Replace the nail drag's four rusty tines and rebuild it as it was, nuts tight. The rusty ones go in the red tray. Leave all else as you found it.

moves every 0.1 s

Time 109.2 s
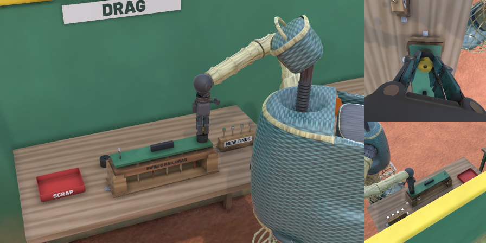C531 R521785717500600501519501402031e621696774

R499501499499451500500
R499501499499450500500
R499501499499450500500e501504501
R499501498499451500500
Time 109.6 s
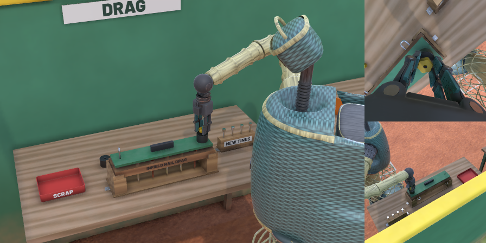C531 R521785717499600501582501442031e622698775

R499501498499451500500
R499501498499451499500e500504501
R499501498499451499500
R500501498499451499500
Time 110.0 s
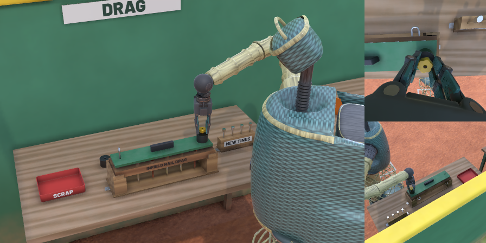C531 R521785717499600501599501513031e622699775

R500501498499451499500
R500501498499451499500
R500501498499450499500e497501500
R500501498499450499500
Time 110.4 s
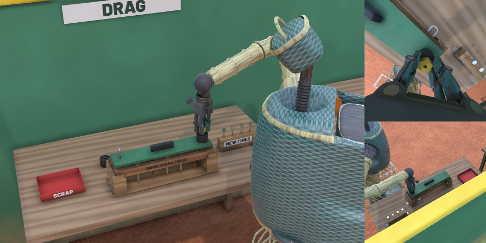C531 R521785717499600500562500578031e623700775

R500501498500451499500
R500501498500451499500e499500501
R500501498500451499500
R500501499500470499513
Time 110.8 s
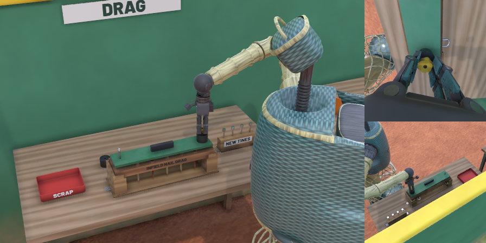C531 R521785717499600500496500600031e622700775

R500501499500510499500
R500501499500539500500e500500500
R500499499500548500500
R501499499500549500500e499499499
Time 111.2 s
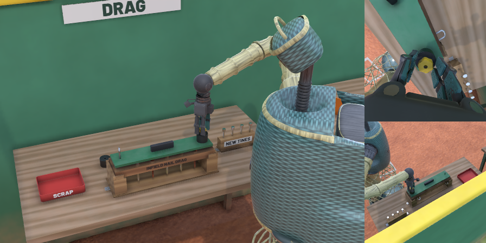C531 R521785717500600500549500587044e622700775

R500500499501549500500
R500500499500550500500e499499499
R500499500500550500500e501500500
R500500500500550500500e500501500
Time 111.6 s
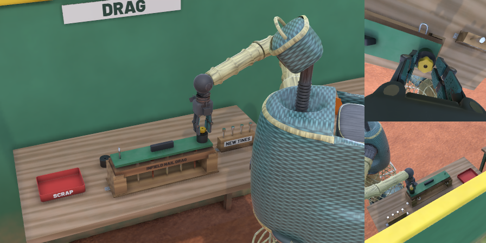C531 R521785717500600500596500529044e622699775

R500500500500549500500
R500500499500549500500e499498499
R500499499500549500500e498499499
R500499499500549499500
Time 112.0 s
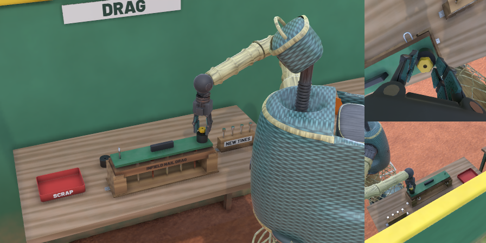C531 R521785717500600500590500456044e622699775

R500500500500549499500e499499500
R499500500501549500500
R500500499501550500500
R500499499500550500500e501499500
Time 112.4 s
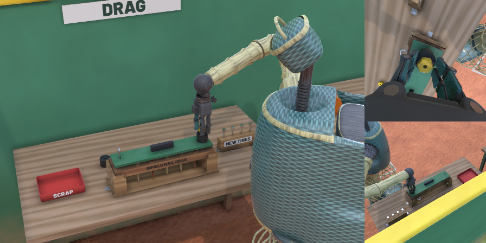C531 R521785717500600500534500406044e622697775

R500499499500549500500
R500500500500549500500e501499500
R500500500500549500500e499500499
R500500499500549500500
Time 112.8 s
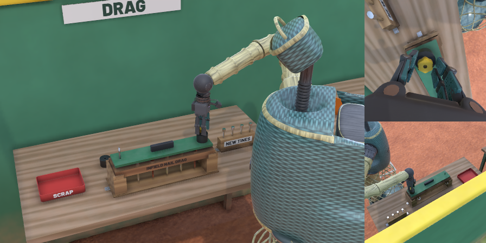C531 R521785717499600500461500408044e622697775

R500500499501549500500e499498500
R500499499501549499500
R500499499500549500500e499497499
R500500500500549500500e501501500
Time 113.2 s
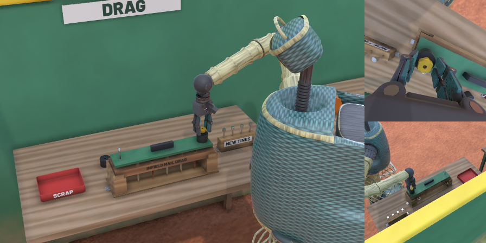C531 R521785717500600500408500460044e621695774

R500500500500549500500
R500499499500550500500e501498500
R499499499500550500500
R500500499500546500460e499498499
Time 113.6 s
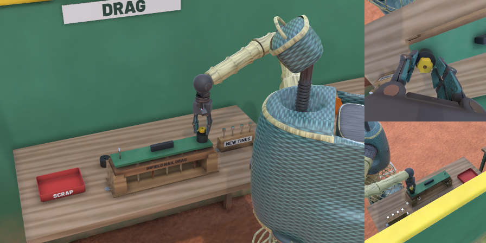C531 R521785717500600500406500534044e621695774

R500500499500515500460
R500500500500476500460e501503501
R500499500500455500468
R500499500500450500500e501503501
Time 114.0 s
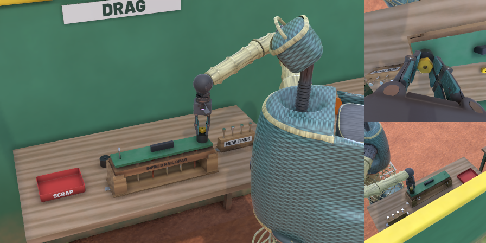C531 R521785717500600500400500499031e621695774

R500499500500450500500
R500500500500450500500
R499500500500450500500e500504501
R499500500500450500500
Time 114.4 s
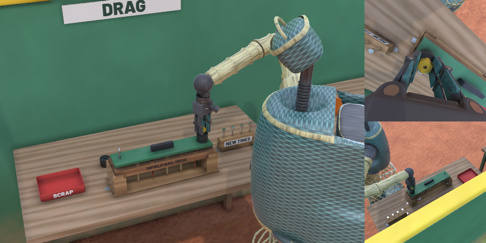C531 R521785717500600500429500430031e621696774

R499500500500451501500
R499500500500451500500
R499500500499451500500e502504501
R499500499499451500500
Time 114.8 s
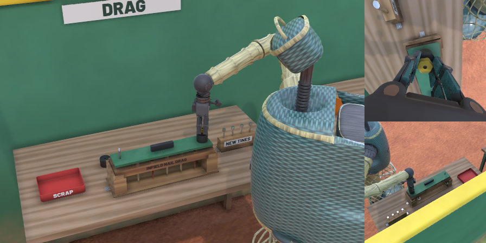C531 R521785717500600501496501400031e622697775

R499500499499451500500e501504501
R499500499499450500500
R499500499499450500500
R499500498499451500500e501503501
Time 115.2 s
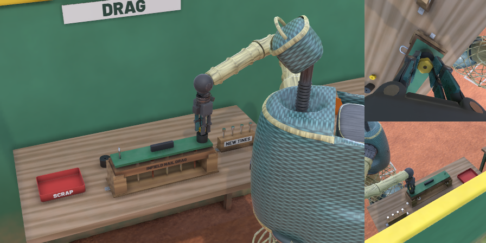C531 R521785717500600501566501425031e622697775

R499500498499451500500
R499500498499451500500
R499500498499451499500e499503501
R499500498499451499500
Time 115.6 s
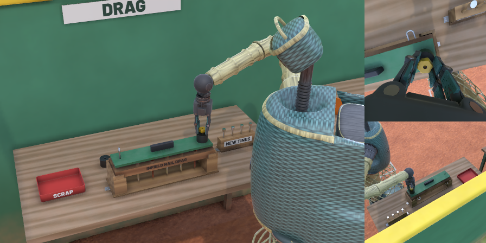C531 R521785717499600501600501490031e622699775

R499500498499450499500
R500500498499450499500
R500500498499451499500
R500500498499451499500e498501500
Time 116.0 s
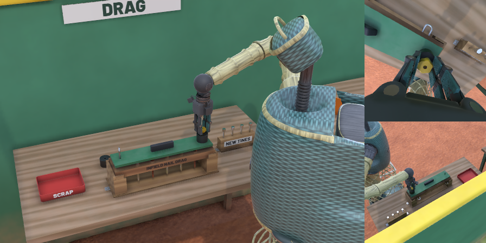C531 R521785717499600501579500562031e623699775

R500500498499451499500
R500500498500451499500
R500500498500450499500e499501501
R500500499500450499500
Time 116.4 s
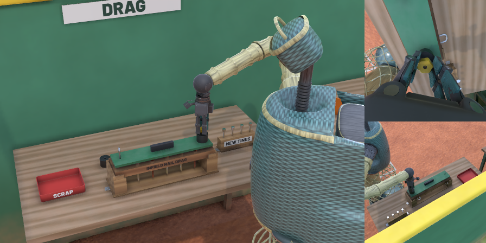C531 R521785717500600500515500599031e622700775

R501499499499457500500
R500497499499476500500
R500495499500492500500
hold
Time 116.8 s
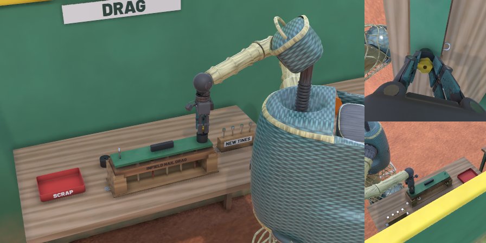C531 R521784717500600500483500598031e623700775

hold
hold
R500489500
R499478501500501500500
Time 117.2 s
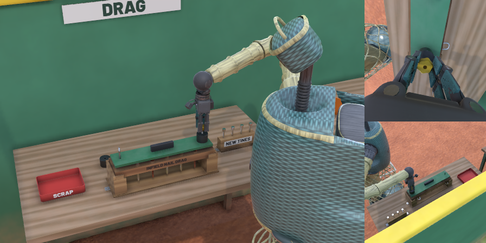C531 R521781717500600500483500599031e623700775

R491473509500506500500
R481474520500512500500
R468483533500520500500e486483497
R460495544501526499500e477480497
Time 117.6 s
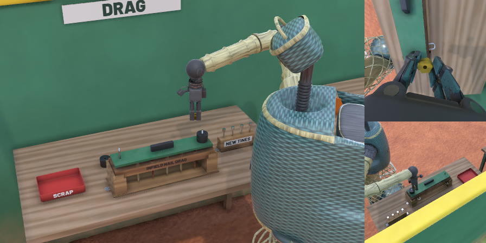C531 R511772729500600499507500600031e621695774

R456503548501529500500
R456508547501531501500
R460520543501534501500
R465535538501537501500e464494497
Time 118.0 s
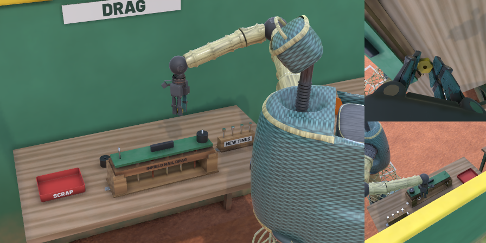C531 R493778749501600499553500585031e607686772

R476550527501537501500e467503499
R487560515501534501500e471508500
R495565506501532501500e472511500
R499566500501529501500e472515500
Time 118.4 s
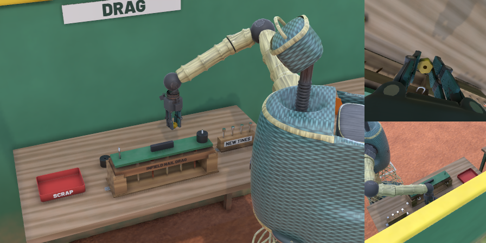C531 R487805755501600500588500548031e592688772

R500565499501528501500e473517500
R501561499500526501500e472517499
R502548499500520501500e478515499
R502534498500513500500e483512499
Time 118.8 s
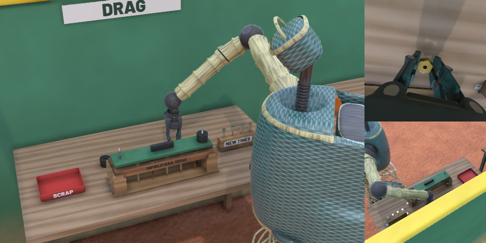C531 R487829755500600500599500515031e580695771

R502523498501506500500e488508499
R501515499501502501517
R500508499
R500502499
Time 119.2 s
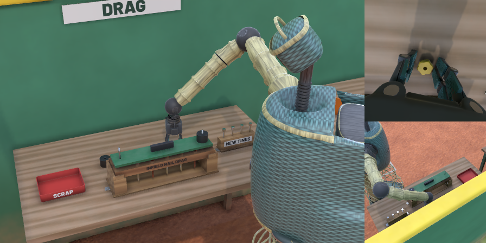C531 R487834755500600500599500512048e576697771

hold
hold
hold
R500490500500501500500
R500478500500502500500
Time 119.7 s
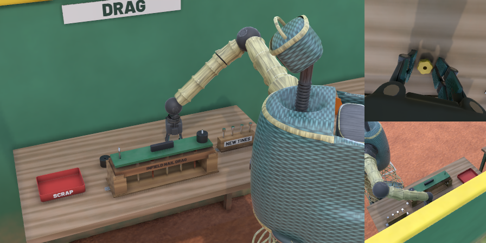C531 R488833755500600500599500511048e577697771

R500461499500505500500e519486501
R500446499500507499500e525482501
R500437499500508499500e528479500
R501434499500509499500e529478499
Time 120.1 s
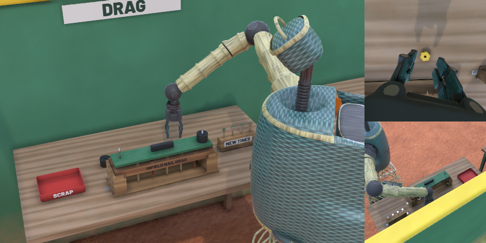C531 R487811755500600500600500501048e588689771

R504434495500510499500e528479498
R509435490500511499500e529480497
R519444478500511499500e532484497
R530455467500512499528e535489498
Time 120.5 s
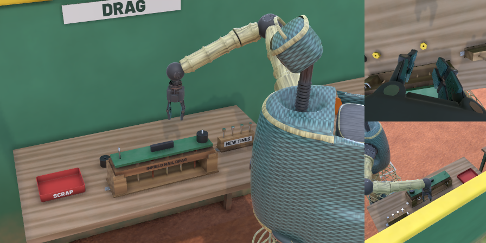C531 R492784750499600500599501485048e602681770

R538471457500511499500e536496500
R543487452500510499500e533503502
R545496450500510499500e530508502
R544502451500510499500e525509502
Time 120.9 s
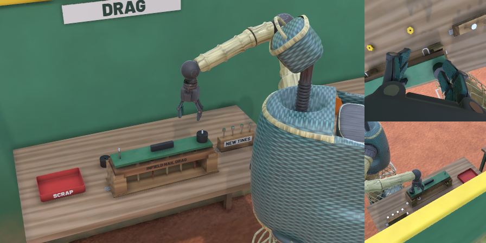C531 R509776730499600501595501470076e617682771

R536518460499510499500e512509502
R525533471499509499500e498509503
R513538485499507499500e490509503
R505534495499504499500e488507503
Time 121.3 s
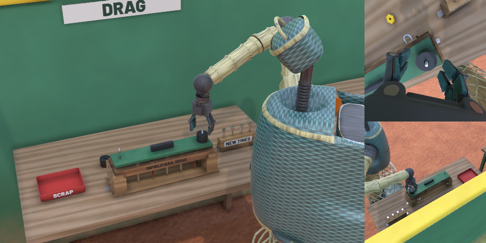C531 R521788717499600500590501457076e618686772

R501524498e489504502
R500515499e492503501
R500508499e497502501
R500504499500500500460e497501500
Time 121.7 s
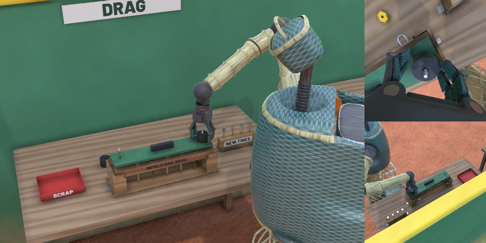C531 R521796717500600500590500456076e615687772

R500502499500500500460
R500500500500500500460
R500499500500500500460
R500500499500500500490
R500500499500500500490
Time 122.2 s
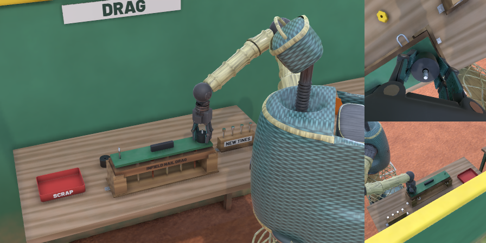C531 R521796717500600500590500456051e614687772

R500500499500500500490
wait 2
R500493499
R501486499
R501479499
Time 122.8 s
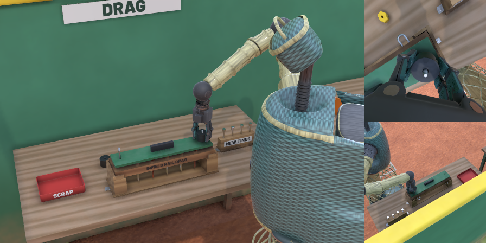C531 R521794717500600499590500456051e616687772

R500475499e511498499
R500477499
R500483500
R500490499
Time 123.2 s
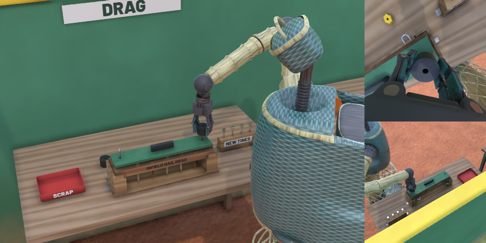C531 R521785717500600500590500456051e620686772

hold
hold
hold
R500494500
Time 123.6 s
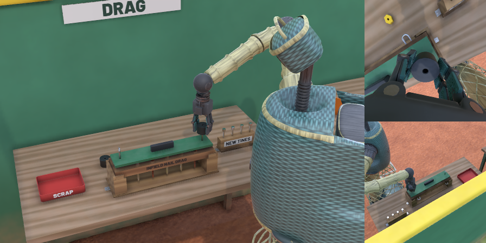C531 R521785717500600500590500456051e620685772

R500488500
R500480499e507500499
R499474501e511511502
R497471512e518532508
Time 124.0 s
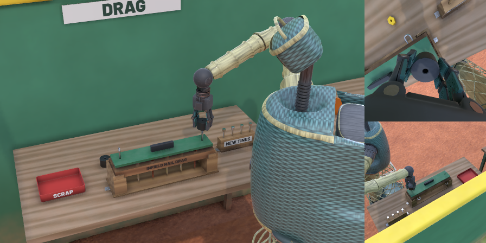C531 R521778717500600500590500456051e623687772

R493472526e518549511
R489482544500500500500e516554510
R487494558e512540505
R486502563e509522502
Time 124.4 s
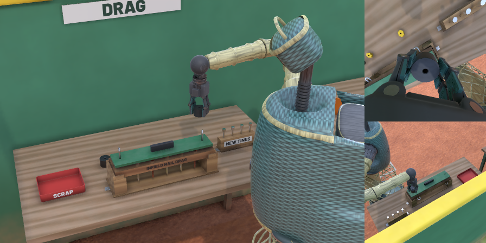C531 R517770736500600499590499456051e630708776

R486508561
R487522554
R489538545
R493551530
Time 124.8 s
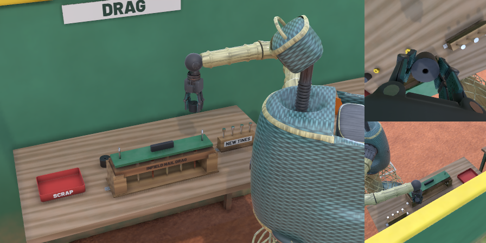C531 R512781760501600499590499456051e630711776

R496559515
R499562505
R500563500501500501500
R500562498
